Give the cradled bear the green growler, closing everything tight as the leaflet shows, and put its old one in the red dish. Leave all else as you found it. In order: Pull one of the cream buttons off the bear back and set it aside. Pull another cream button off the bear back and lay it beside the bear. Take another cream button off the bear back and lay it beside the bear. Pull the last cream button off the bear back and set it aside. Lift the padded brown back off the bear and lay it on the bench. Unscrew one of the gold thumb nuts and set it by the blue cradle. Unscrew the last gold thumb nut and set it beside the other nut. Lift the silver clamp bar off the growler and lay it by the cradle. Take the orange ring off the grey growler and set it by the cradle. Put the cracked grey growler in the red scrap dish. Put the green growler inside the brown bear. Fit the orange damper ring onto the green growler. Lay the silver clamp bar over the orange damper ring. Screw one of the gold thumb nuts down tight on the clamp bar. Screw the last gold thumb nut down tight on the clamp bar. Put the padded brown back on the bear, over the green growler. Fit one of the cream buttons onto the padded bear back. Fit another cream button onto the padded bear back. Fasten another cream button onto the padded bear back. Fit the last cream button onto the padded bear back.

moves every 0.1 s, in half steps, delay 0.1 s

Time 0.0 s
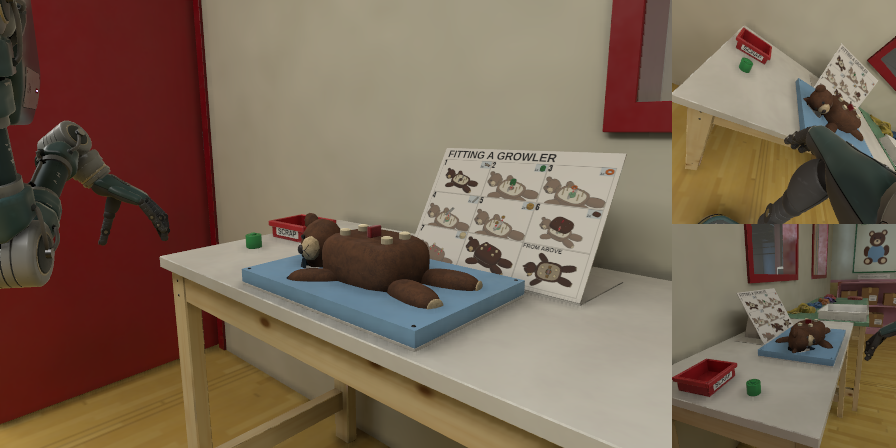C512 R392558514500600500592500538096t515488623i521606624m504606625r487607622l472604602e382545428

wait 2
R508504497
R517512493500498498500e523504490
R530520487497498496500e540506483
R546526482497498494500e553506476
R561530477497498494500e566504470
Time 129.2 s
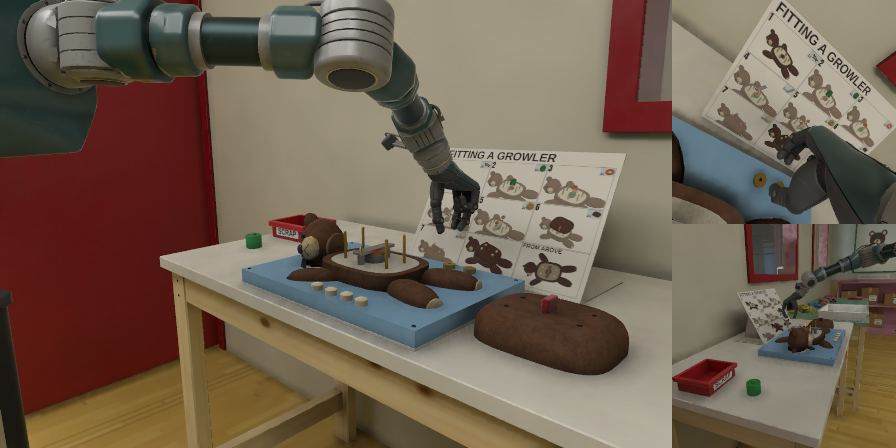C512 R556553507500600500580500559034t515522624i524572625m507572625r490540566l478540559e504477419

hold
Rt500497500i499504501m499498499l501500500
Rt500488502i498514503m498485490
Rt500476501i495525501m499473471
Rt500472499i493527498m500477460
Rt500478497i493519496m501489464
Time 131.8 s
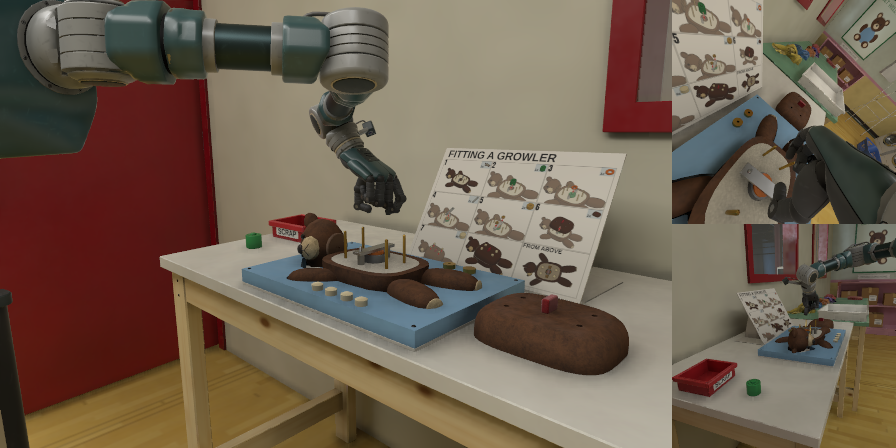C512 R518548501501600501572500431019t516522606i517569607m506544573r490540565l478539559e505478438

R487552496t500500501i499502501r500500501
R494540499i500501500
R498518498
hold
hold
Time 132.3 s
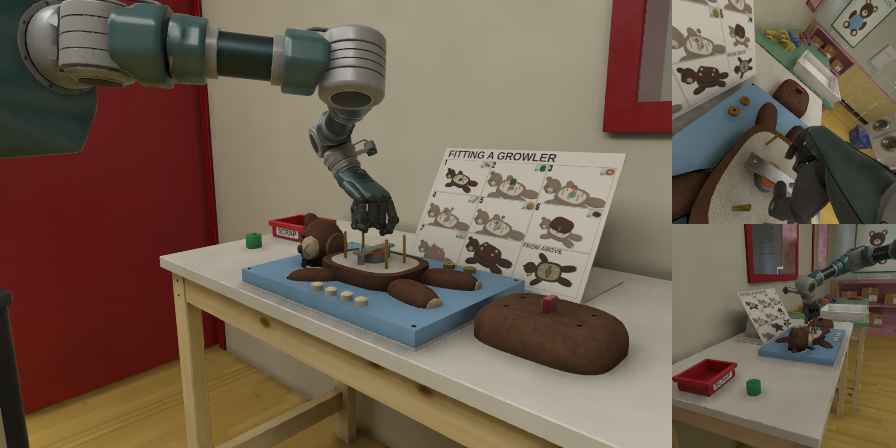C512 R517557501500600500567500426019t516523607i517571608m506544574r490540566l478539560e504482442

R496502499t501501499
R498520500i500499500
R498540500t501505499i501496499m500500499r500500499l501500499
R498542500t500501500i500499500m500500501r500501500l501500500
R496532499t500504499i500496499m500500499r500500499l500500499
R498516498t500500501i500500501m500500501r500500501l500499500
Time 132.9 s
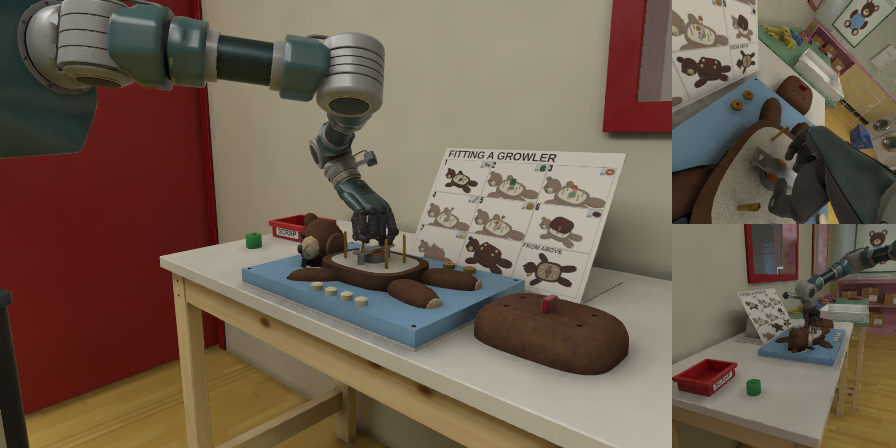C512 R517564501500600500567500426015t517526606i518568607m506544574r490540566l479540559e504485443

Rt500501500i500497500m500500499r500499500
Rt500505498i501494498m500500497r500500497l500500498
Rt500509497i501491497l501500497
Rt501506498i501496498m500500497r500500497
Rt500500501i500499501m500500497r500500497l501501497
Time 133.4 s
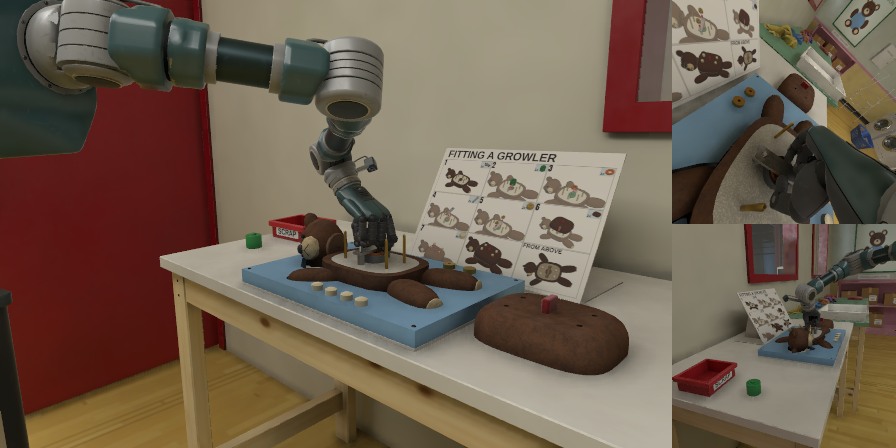C512 R517566501500600500567500426009t517529605i518563606m506544571r490540563l479539557e503486443

Rt500502500i500497500m500500497l500500498
Rt501506498i501493498m500500497r500500497l500500498
Rt501509496i501491496m500500497r500501497l500501498
Rm500500497
Rt501510496i502489496m500500497r500501498l500501498
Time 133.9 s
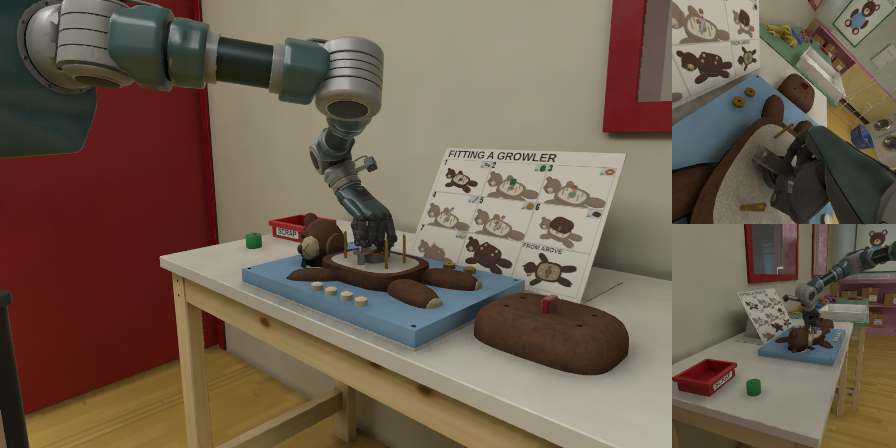C512 R517566501500600500567500426008t517530606i518563607m506544567r490540559l479540554e503486443

Rm500501498l500501498
Rm500501498r499501498
Rl500501499
hold
R496496501r500502499e500492502
R496486501
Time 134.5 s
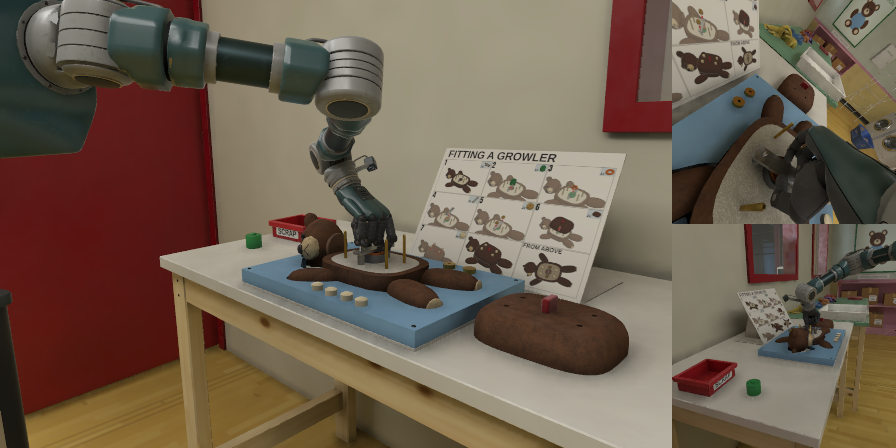C512 R517566501500600500567500426009t517530606i518563608m506545563r490542556l478542551e503486443

R498474500
R498464498
R497452494500496500500
R498436486500486500500
R501436469500468500500
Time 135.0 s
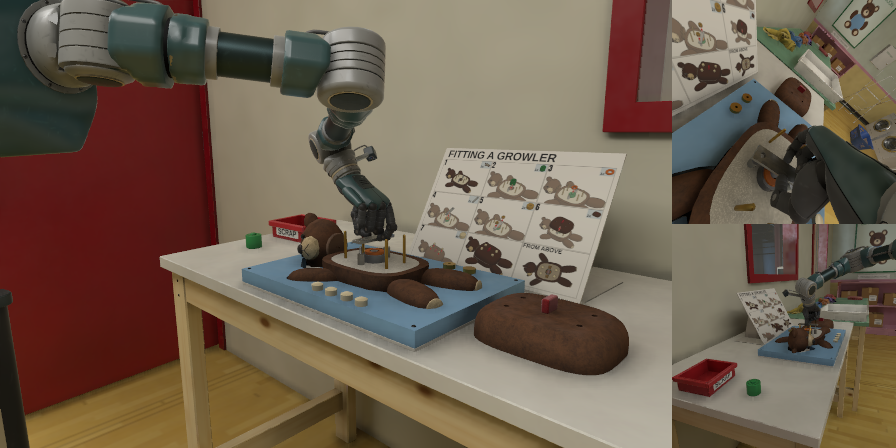C512 R517559501500600500568500427009t518530607i518563608m506545563r490543556l478542551e504483442

R504454444500452502500
R506478418500438502500
R508490399500426502500
R508496387500420500500
R506498385500418500500
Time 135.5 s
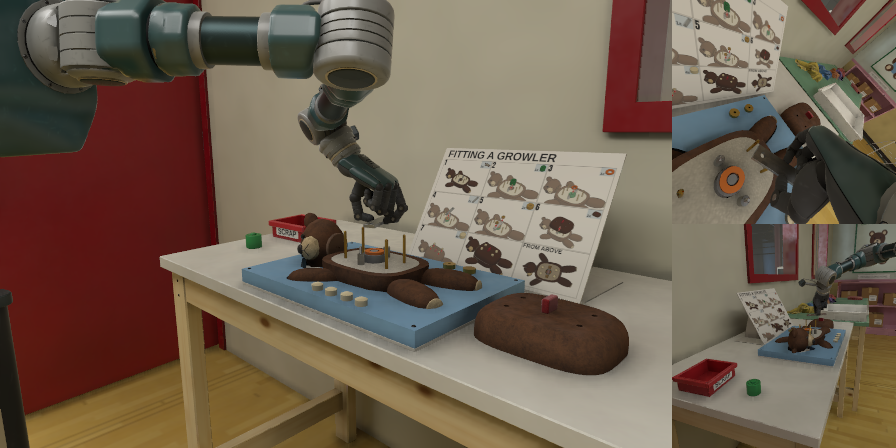C512 R519549485499600500594501465008t518530607i518563608m506545563r490543556l478542551e503477413

R505502389500418502500e403484320
R506508397500420502500e393484342
R507520413502428502500e402484381
R506534432502436502500
R507556448502444500500
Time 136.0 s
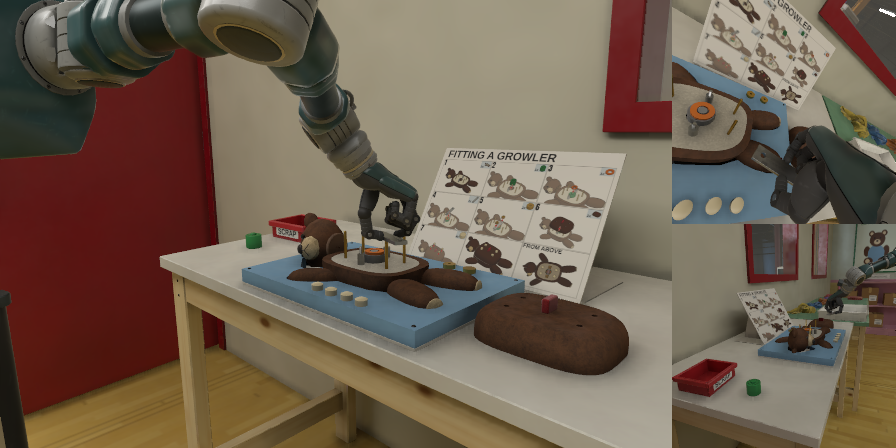C512 R521551457499600499594501535008t518530607i518563608m506545563r490543556l478542551e480473372

R506578456502450500500
R505582469502464500500
R501570486500482502500
R498544498
R498520502
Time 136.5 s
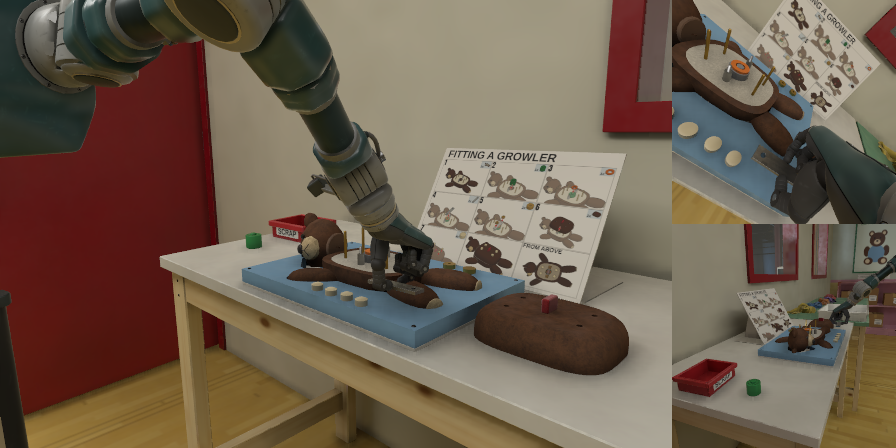C512 R523569447500600500574500568008t518530607i518563608m506545563r490543556l478542551e478470369

R498504500
hold
hold
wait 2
R500500502
hold
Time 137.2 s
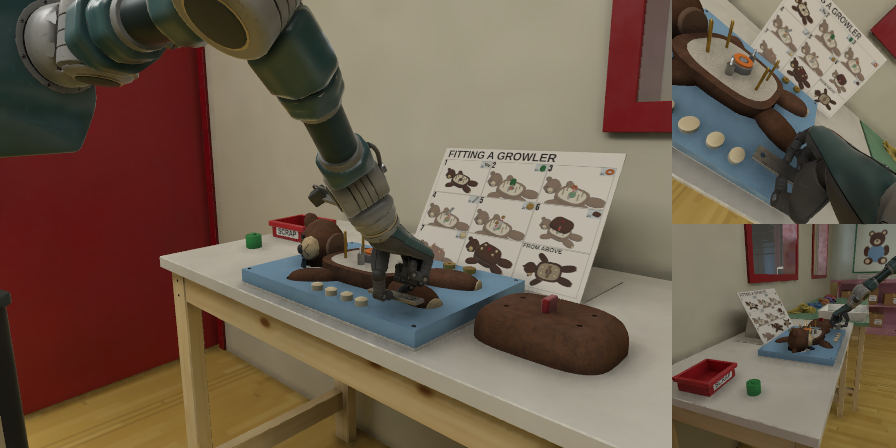C512 R523571447499600500574501568008t518530607i518563608m506545563r490543556l478542551e479471370

R498500502
hold
hold
R496514503502500500500
R496530503504500501500
R498532502
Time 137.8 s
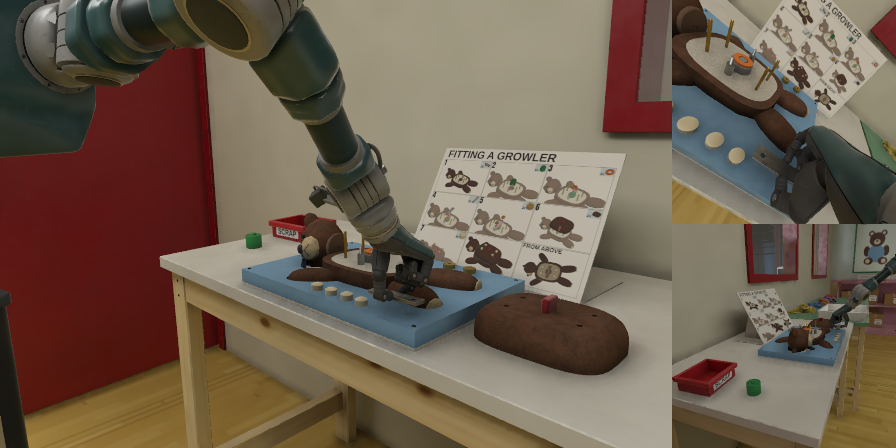C512 R523572447499600500574500568008t518530607i518563608m506545563r490543556l478542551e479472371

R498524500
R498512500
hold
hold
hold
Rt500505498i501494497
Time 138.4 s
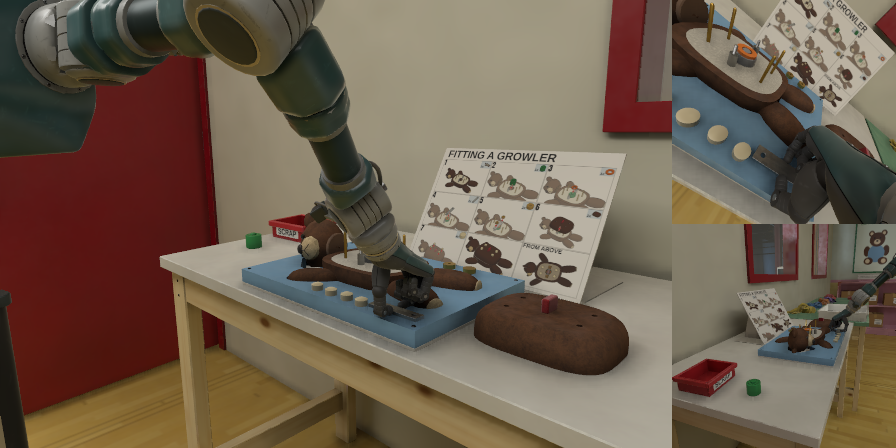C512 R523578447499600501574500568008t518530607i518563608m506545563r490543556l478542551e481474372

R498498500t501500500i500499500
Rt500499500i500501500
Rt500498500i500502500
R498496500t500497500i500503500
R498494500t500497500i500503500
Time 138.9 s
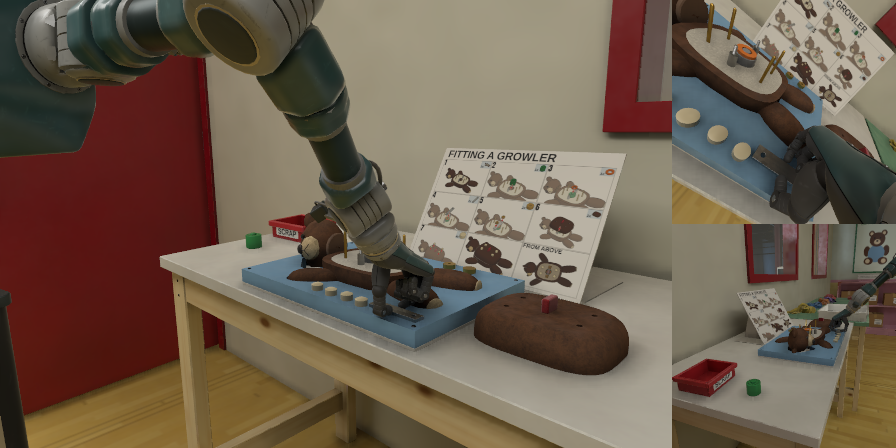C512 R523578447499600501574500568011t518529607i518564608m506545563r490543556l478542551e481474372

R498480500t499492500i499508499m500499504r500498504l501498502
R498462502t497490500i498511499m500498507l501497503e487488486
R496436503500504500500m500498507r500498507l500498505
R497416509500510500500t499496500m500500506
R494408523498528500500m500501504l500500503
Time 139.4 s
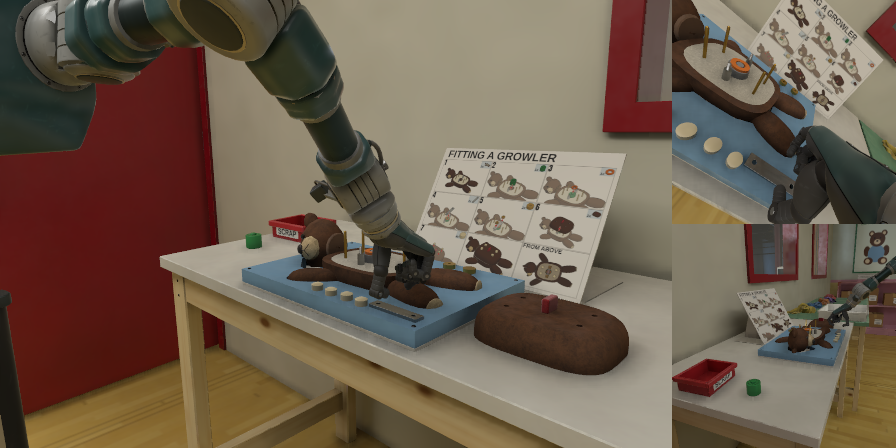C512 R523567447499600502575500566027t515518607i516576607m506543570r490541562l478539555e478471369

R493412540498546500500m500501503r500500502
R493430554498558498500r500500502l501500502
R493452564498564498500m500500501r500500502
R493474587498574498500l501500502
R491488607498582498500
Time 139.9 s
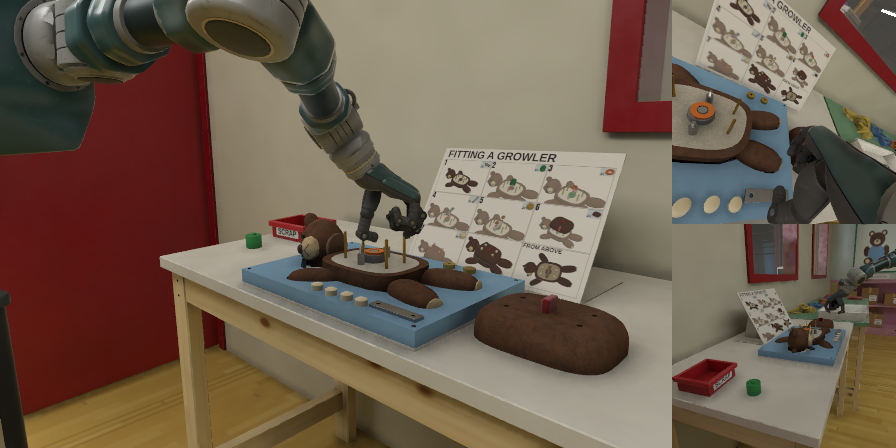C512 R522549459499600501597501525028t516517607i516577607m506544574r490541565l479539558e481472372

R491496619496588499500l500500501
R490500624496590499500
R487500620497588496500
R485502612497584496500
R487514588498566498500
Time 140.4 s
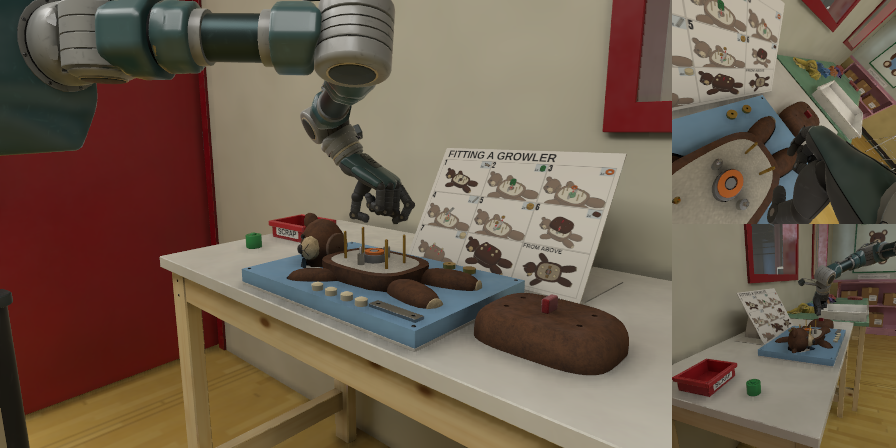C512 R519549490500600501586501449028t516517607i516577607m506543574r490541566l479539560e504476418

R491530563500546498500
R493544530500526498500
R496550511
R498534500
hold
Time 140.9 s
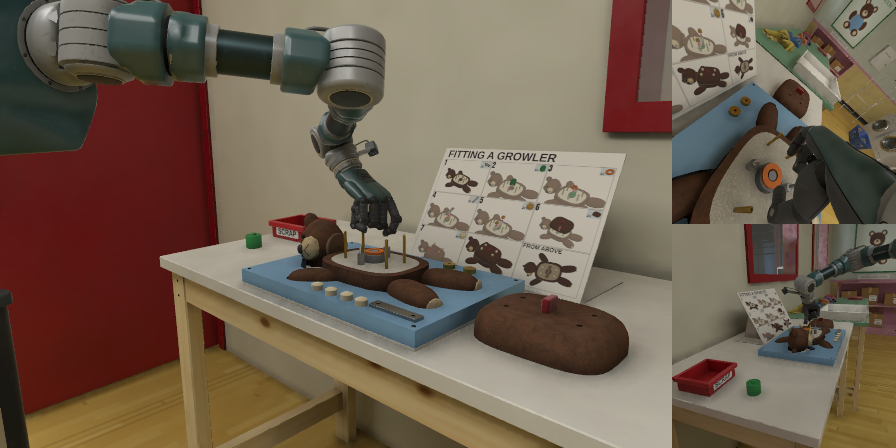C512 R517559501500600500567500426028t516517607i516577607m506543574r490541566l479539560e504482442

hold
hold
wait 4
R498514498
R497532496e499506506
R497536496
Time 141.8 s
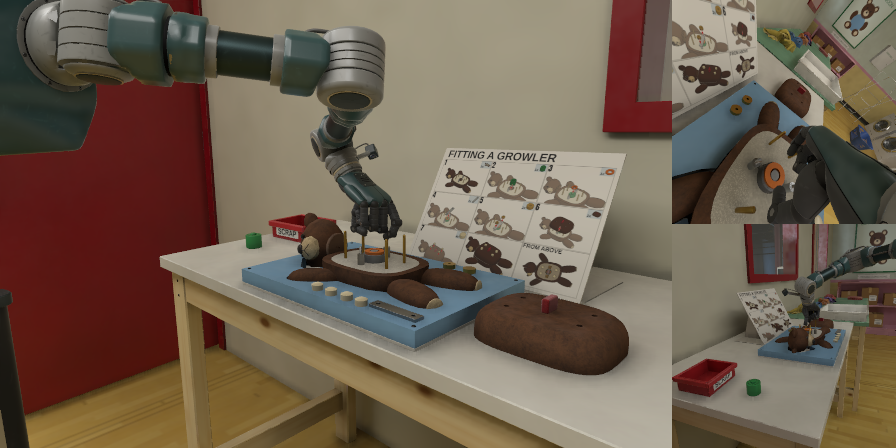C512 R517560501500600500568500426028t516517607i516577607m506543574r490541566l479539560e504483442

R498526498
R496514499
hold
hold
hold
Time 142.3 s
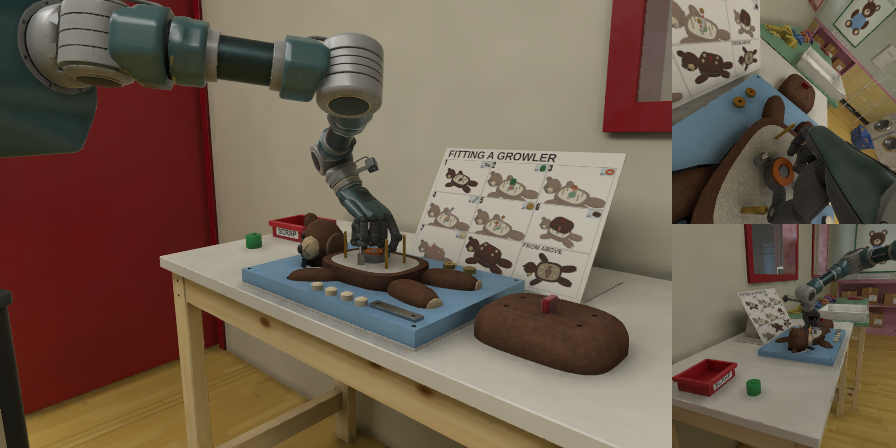C512 R517566501500600500568500426028t516517607i516577607m506543574r490541566l479539560e503485444

Rt501506500i500495501
hold
Ri501495500
Ri501495500
Ri501495500
Rt500498500i500499500
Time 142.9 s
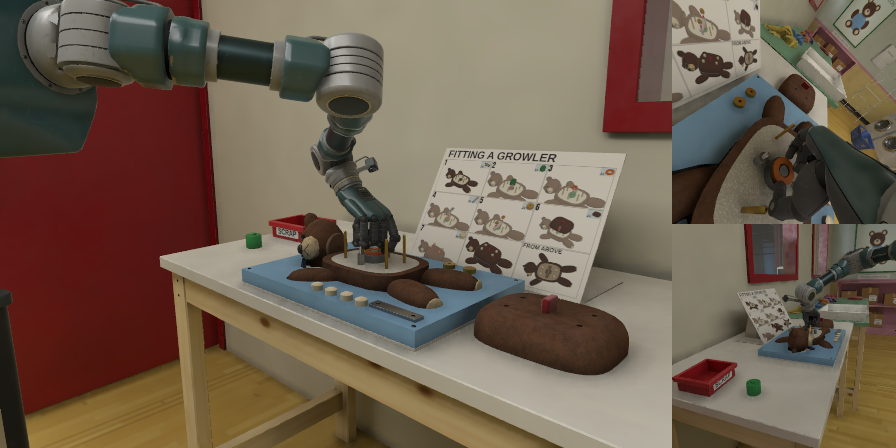C512 R517566501500600500568500426019t517522607i517570608m506543574r490541566l479539560e503485444

Rt500500499i500498499
Rt500503498i500497498m500500497r500500497l500500498
Rt500506498i501493498l501500497
Rt500504499i501495499m500500497r500500497
Rt500501499i501496499m500500497r500500497l501501497
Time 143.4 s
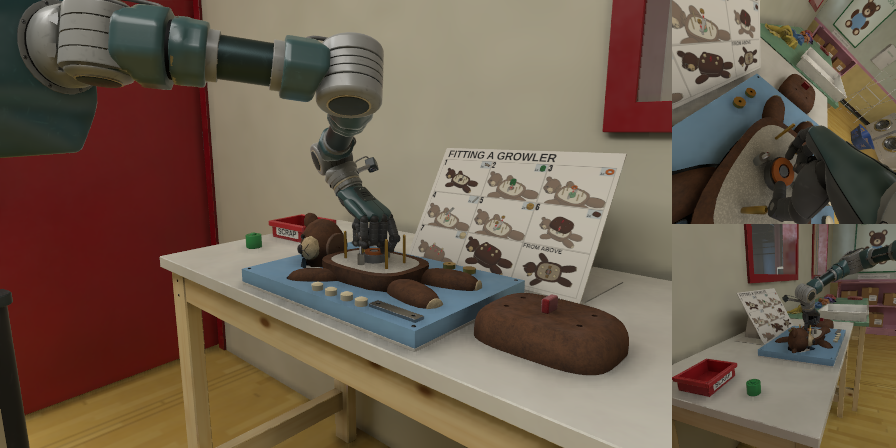C512 R517566501500600500568500426020t517522607i517570608m506544571r490541563l479539557e503485444

Rm500500497
Rm500500497r500501498
R498492500l500501499
R498476500
R505454503500494500500
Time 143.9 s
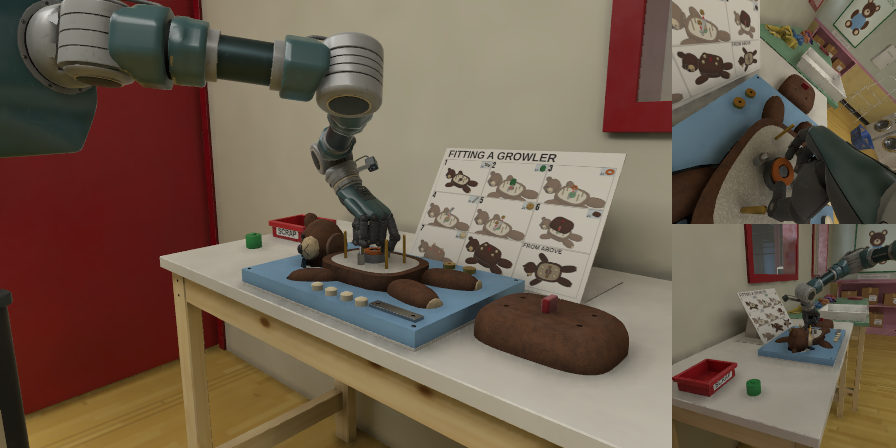C512 R517565501500600500568500426020t517522606i517570608m506544567r490541560l479540554e503485444

R514436508500482500500
R525434516500470500500
R535444524500462500500
R548462532500458500500
R564478539500452500500e501482496
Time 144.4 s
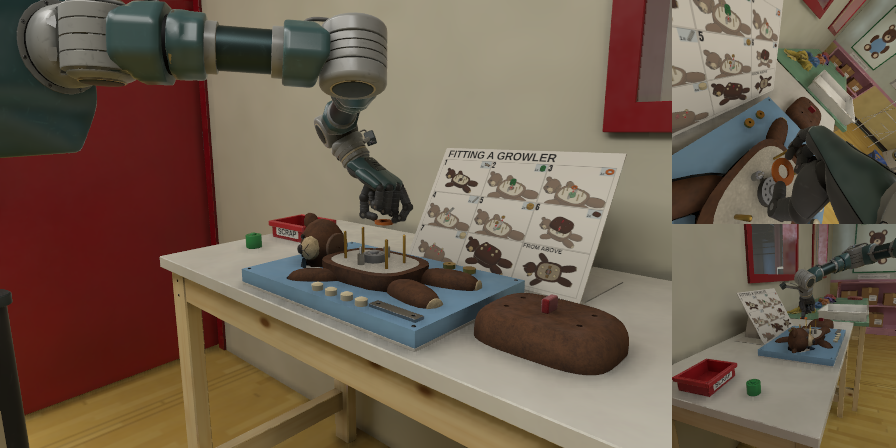C512 R524551505500600500583500444020t517522606i517570608m506544567r490541560l479541554e505479440

R569496543500450500500i500495498e500488502
R564510541500450500500t499502499
R553530535502454500500t500503499i501494498m500501499r500500499l500500499
R544546529502456500500t500504499m500501498r500501498
R532564521502460500500i501493498m500500497r500501497l500501498
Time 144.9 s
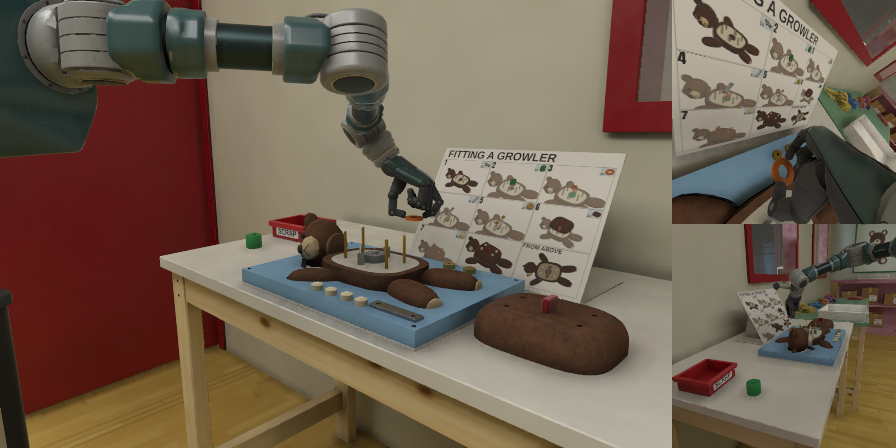C512 R541553516499600499599500484020t517522607i517570608m506544567r490541560l479541554e505477440

R523580516502468500500t500505498i501493497m500500497
R514582510502480500500r499501498l500501498
R505570503m500501499e494528521
R498548498t499505498
hold
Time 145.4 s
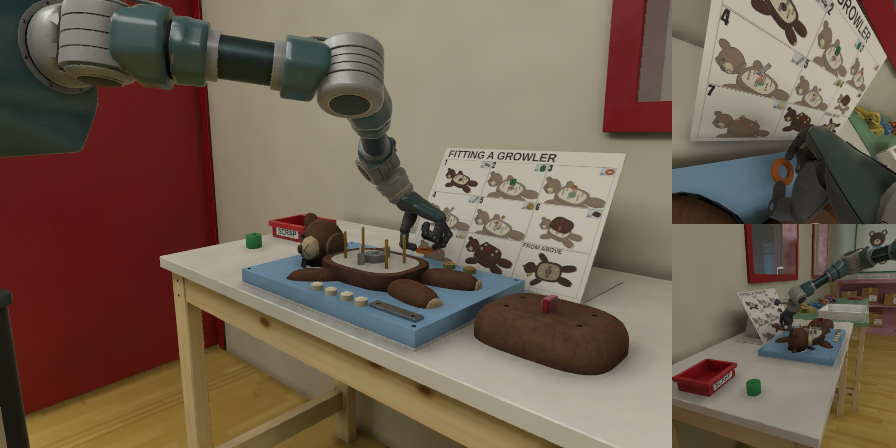C512 R546572519499600500600501504020t517522607i517569608m506545563r490543556l478542551e503485444

R496504499t499503498i501495498
Rt500502499i501496499m500500501r500500501l501499501
Rm500499503r500499502l501499502
R498504498
R498512498m500499503r500499502l500499502
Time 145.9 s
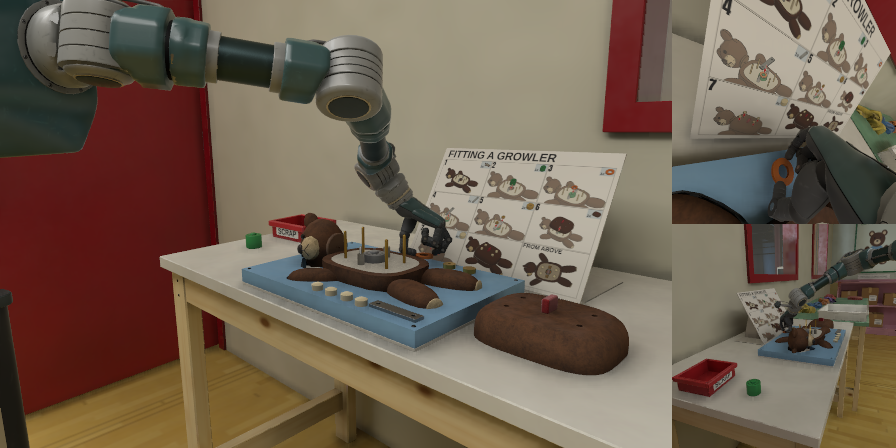C512 R546573519500600500600500503020t517522607i517570608m506544565r490542558l479541553e503486445

R498518498
R498518500
R498512500
R498506498
R498506498500498500500
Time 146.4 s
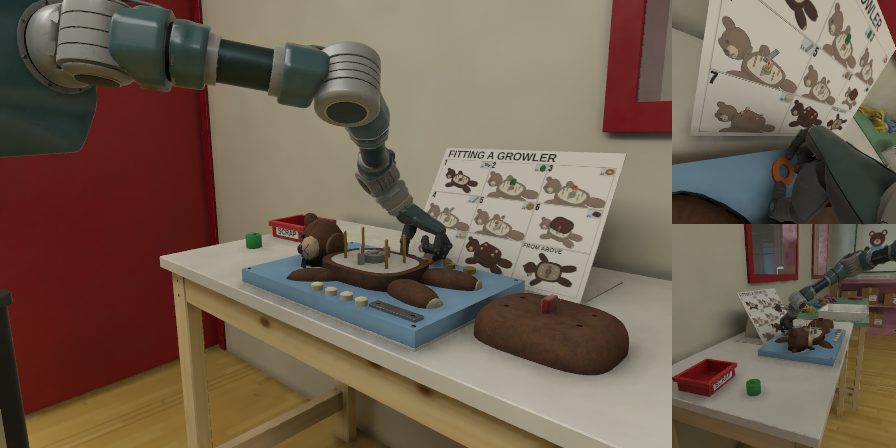C512 R546577519500600500600500503020t517522607i517570608m506544567r490541559l478540554e503488446

Rt499503498i500495498m500500499
Ri500494498r500501499l501501499
R495504497t500502499i501497499r500500499
R495502497t500500501i500500501m500500501r500499500l500499500
Rt500499500i500501500m500500501r500499501l500499501
Rt500498500i500502500
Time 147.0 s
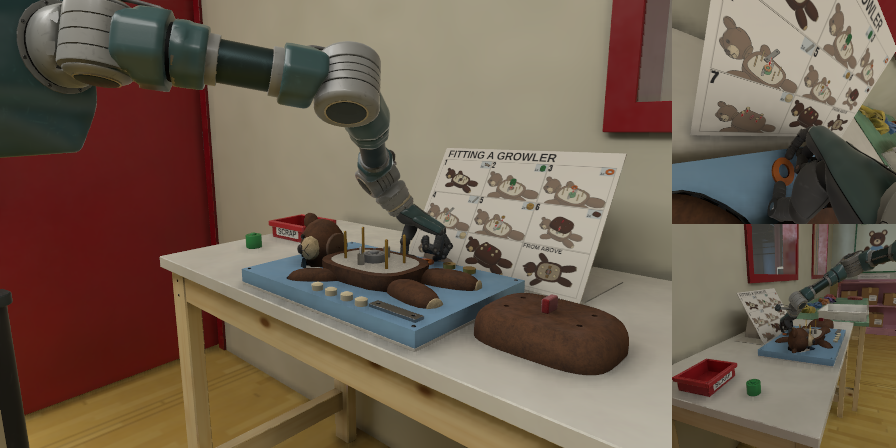C512 R546577519500600500600500504020t517522607i517570608m506544567r490541559l478540554e503488446

R496500499t500497500i500503500
R496496499t499496500i500503500
R498486498t499496500i499507500m500500503r500500502l500500502
R498472498i499505500m500500505r500499504l501499502
R498452500t500499500i499502500m500500505r500499505l501499503
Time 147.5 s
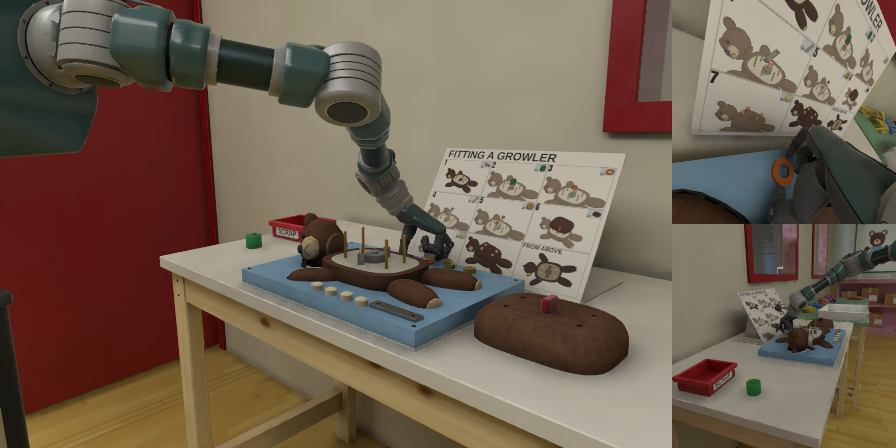C512 R546576519500600500600500504028t516517607i517576607m506544569r490541561l478540555e503488445

R498430500r500499503e507468484
R496422501m500500502r500500502l500500502e507466482
R496428499l500500502e505470483
R498450498
R498476500r500500501
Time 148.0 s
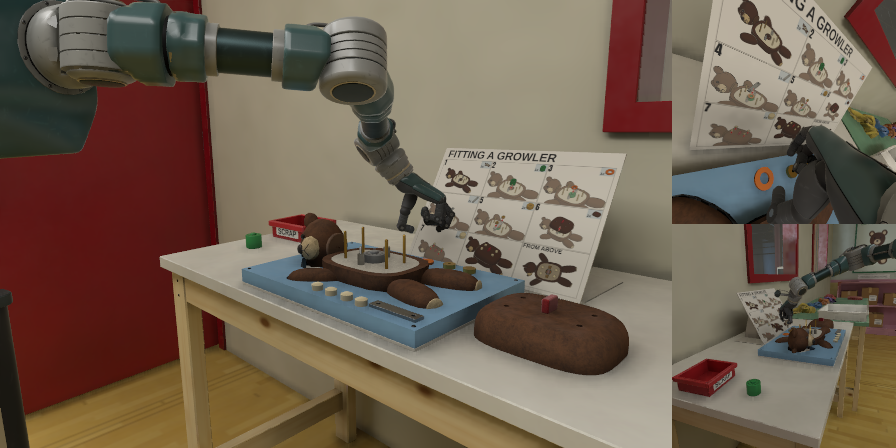C512 R546559519500600500600500504029t516516607i516577607m506544574r490540565l478539559e504480440

hold
hold
hold
Rt500500501i500501502m500500501
Rt501496508i500507510m499501512
Rt501487515i502518516m498514535
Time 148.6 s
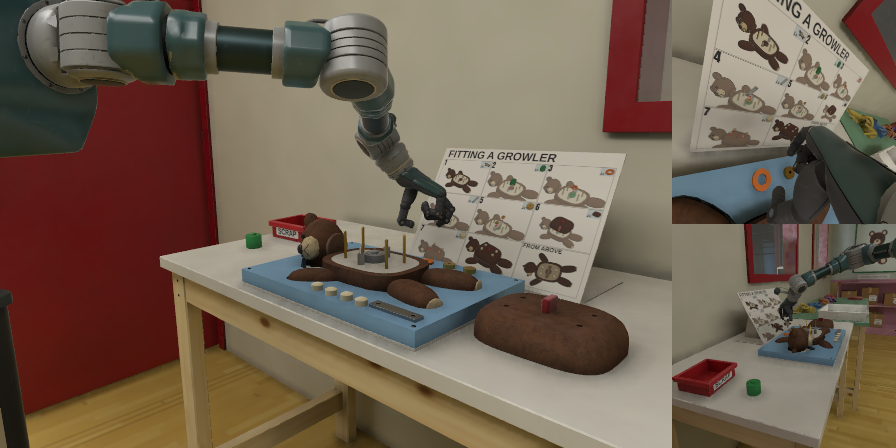C512 R546558519500600500600500504029t516516608i516578609m506543575r490540566l479539559e505479440

R498498498t499477514i504524513m499537546
Rt500477508i507519506m501557536
Rt499486502i506509501m502548516
Rt499493499i504503500m501528502
hold
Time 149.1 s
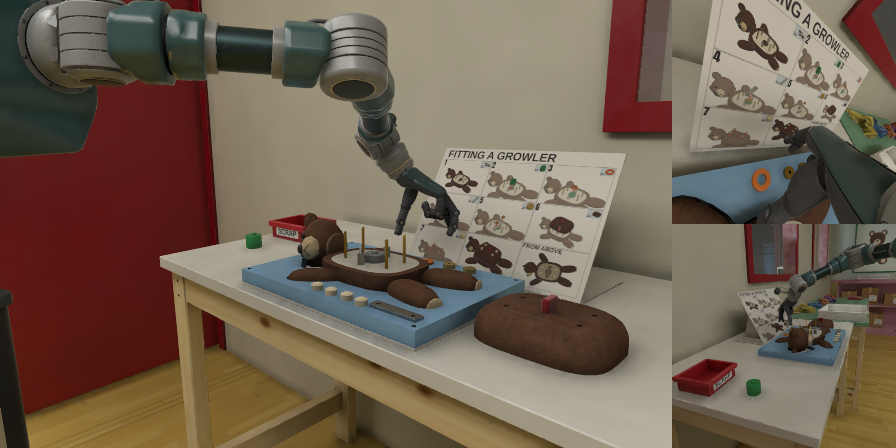C512 R546558519500600500600500504096t516489623i523606624m506601626r490540566l479539559e505479440

Rm500503499
R496484499t499509501i500495501m500494500
R496460499t500515501i500489501m500488500
R495442497500502500500t500516501i500486501m500488500
R491442495500506500500t500513500i500488500m500488500
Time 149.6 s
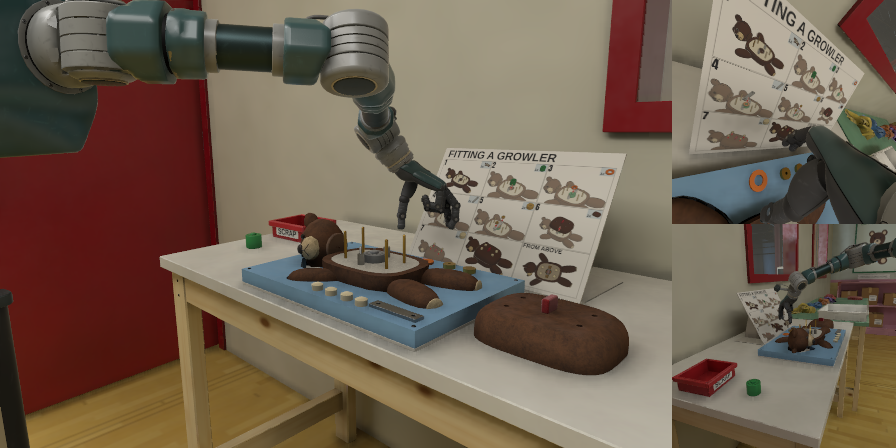C512 R546553519500600500600500504083t515499624i524597626m506597625r490540566l479539559e505478439

R480452489500516498500t500507500i500489500m500488500
R464464482500528498500t500506500i500496500m500494500
R448478471498542500500i500495500m500495500e501488504
R434490463498554500500t500504500i500499500m500499500
R425496456500564500500t500507500i500497500m500497500r500501498l500501498
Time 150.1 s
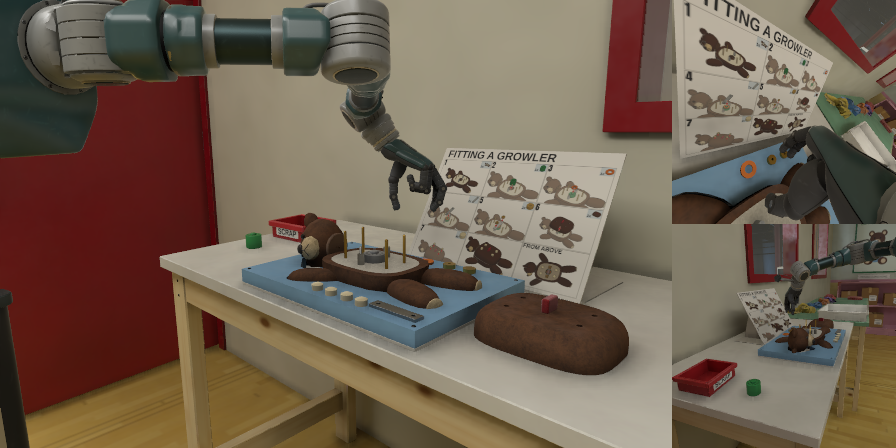C512 R538543514500600500598500480059t515510624i524584626m506585625r490540566l479539559e505474437

R419498454500570500500t499500500i500500499m500499500r500501500l501500500
R423502455498564500500t500504500i500497500m500497500r500500499
R436510463498552500500t500497500i500499500m500499500r500500501l500500501
R455522474498538500500
R471534483498526500500r500500501e498512513
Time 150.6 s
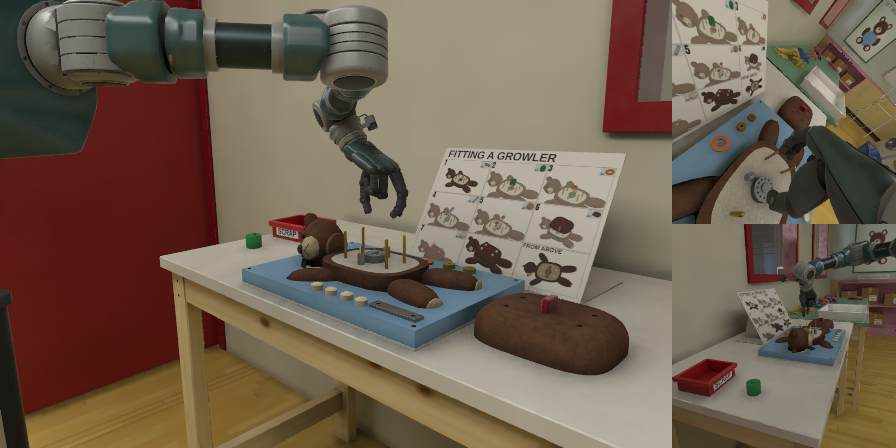C512 R520544503500600501574500433053t515514624i524582625m506582625r490540566l479539559e505476439

R482544491498514500500e498514511
R491552495e497518509
R495542497e497516509
R496520499
hold
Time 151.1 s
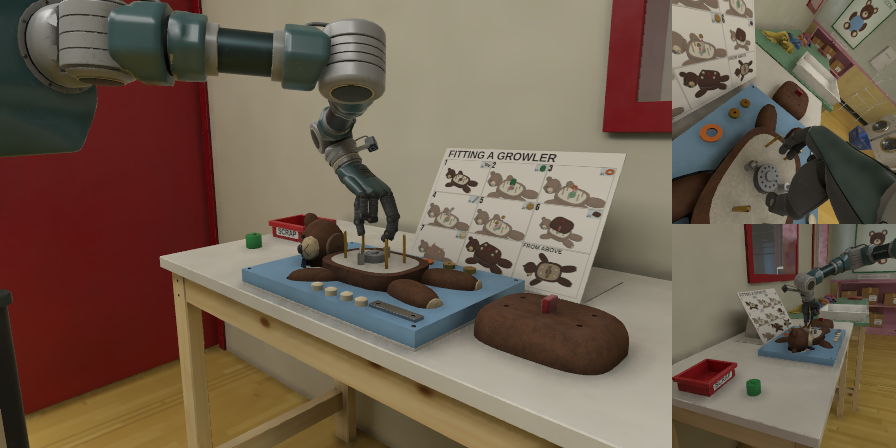C512 R517555502500600500568500426055t515512624i524582625m506582625r490540566l478539559e504480442

hold
R498498498
R498508498
R498526498
R498536498
R498536498
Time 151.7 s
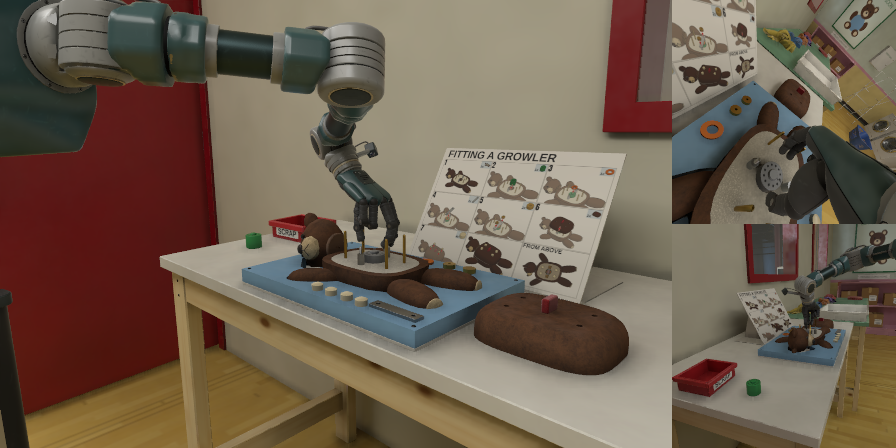C512 R517559502500600500568500426055t515512624i524582625m506582625r490540566l478539559e504482443

R498532498
R498526498
R496516499
hold
R498500500
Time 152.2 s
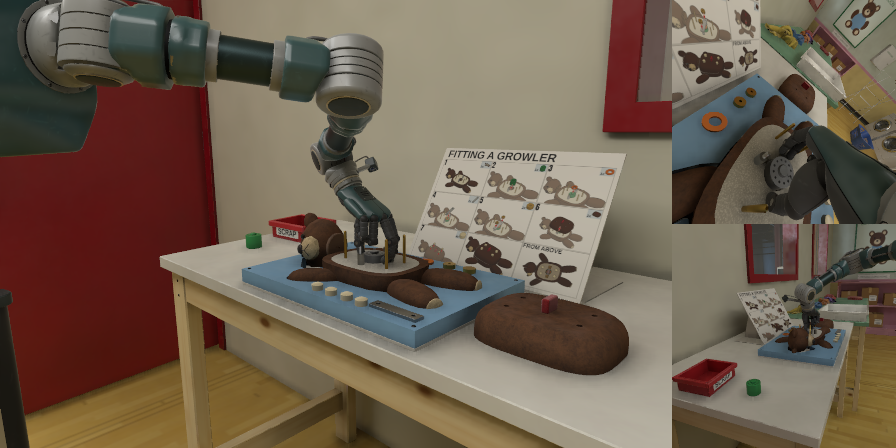C512 R517566502500600500568500426055t515512624i524582625m506582625r490540566l478539559e503485444

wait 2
Rt500505500i500495500m500495500
hold
Rt500505500i500495500m500495500
Rt500504500i500495500m500495500
Rt500504500i500495500m500495500
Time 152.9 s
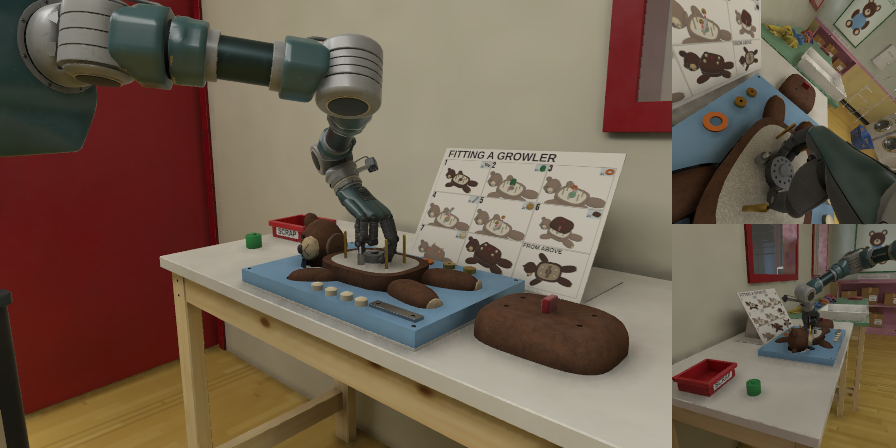C512 R517566502500600500568500426046t515516624i524577625m506577625r490540566l478539559e503485444

Rt500504500i500495500m500495500
Rt500504500i500495500m500495500
Rt500499500i500498500m501500500
Rt500505499m500498499r500500499
Rt501511498i499496499m500495498r500500497l501500498
Rt501516498i499494499m500493498
Rr500500497l501500497
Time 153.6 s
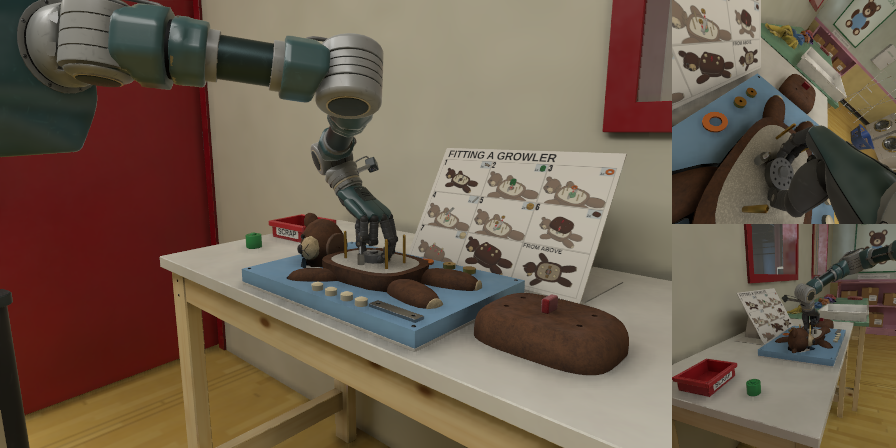C512 R517566502500600500568500426039t515518624i524572626m506572625r490540565l479539559e503485444

R498492498t501515498i499492499m500492498r500500497
R498478498i499492498r500500497l501500498
R498466500502498500500r500500497l500500498
R496462501502492500500
R496458499500478500500t501513498i500494499m500493498r500501497l500500498
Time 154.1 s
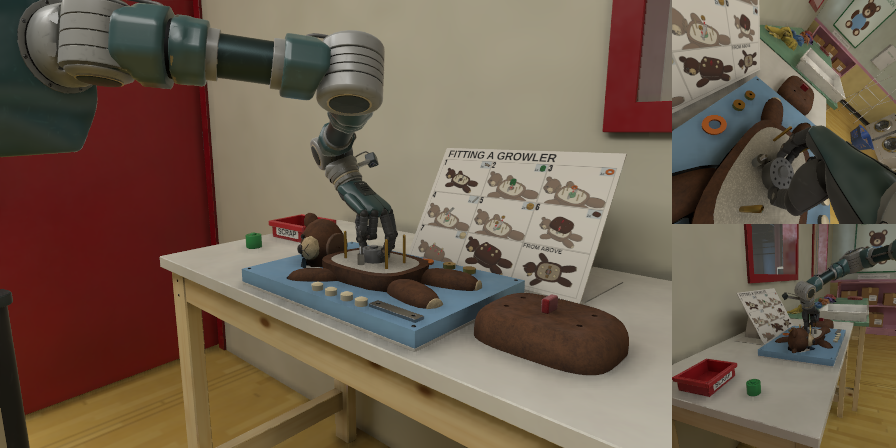C512 R517563502500600500568500427037t515519625i524571625m506572625r490540561l479539555e504484443

R496450499500454500500t500511498i500495499m500494498l500501498e506470466
R498444500500430500500r500501497l500501498e507462446
R498440500500412502500e504464422
R496440499500402502500t501513498i499494499r499501499l500501499e499472403
R496442499500398502500t501515497i499493499m500493498r499501499l500501499e492480396
